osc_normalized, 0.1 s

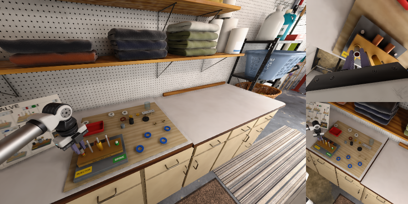R 675 170 108, 0 0 -100, 71 -70 0, 18. Base. Camera 253 -35 557, 79 -33 -51, -39 -92 0

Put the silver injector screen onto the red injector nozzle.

[0.000, 0.001, -0.018, 0.000, 0.000, 0.000, 0.98, 0.000, 0.000, 0.000]
